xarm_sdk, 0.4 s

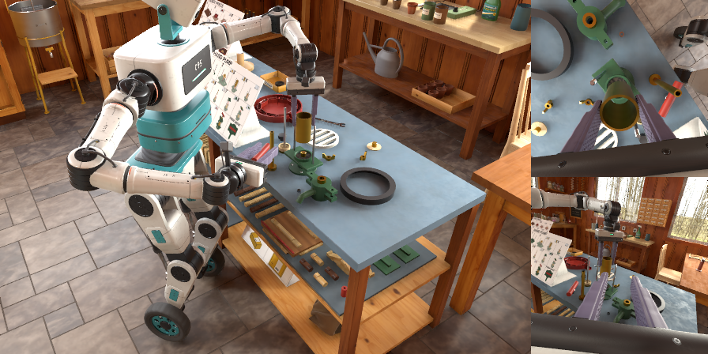R 443 -219 338, 16 98 -14, 99 -16 0, 40. L 451 194 206, 0 0 -100, -93 -37 0, 57. Base. Camera 785 -1251 1037, -26 77 -59, 95 31 -1
right.set_servo_cartesian([443.2, -218.8, 337.8, 178.2, -81.9, 82.5])
right.set_gripper_position(265)
left.set_servo_cartesian([451.4, 193.9, 206.4, 180.0, -0.1, -68.3])
left.set_gripper_position(380)
base.move(0.0, 0.0, 0.0)

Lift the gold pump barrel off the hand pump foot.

right.set_servo_cartesian([443.4, -219.0, 337.5, 178.2, -81.9, 82.3])
left.set_servo_cartesian([437.2, 137.0, 252.9, 180.1, -0.2, -68.4])
left.set_gripper_position(313)
